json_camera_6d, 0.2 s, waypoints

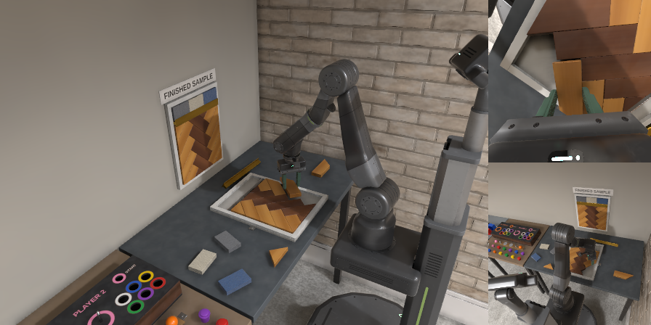R 203 95 1614, 5 87 49, -98 15 -16, 49. Base. Camera 946, -5 -87 -49
{"arm": {"position": [0.203, 0.095, 1.614], "rotation": [0.210, 0.472, -0.857, -0.976, 0.148, -0.157], "gripper": 0.049}, "base": [0.000, 0.000, 0.000]}

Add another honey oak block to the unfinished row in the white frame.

{"arm": {"position": [0.202, 0.099, 1.618], "rotation": [0.210, 0.472, -0.856, -0.976, 0.148, -0.157], "gripper": 0.044}, "base": [0.000, 0.000, 0.000]}
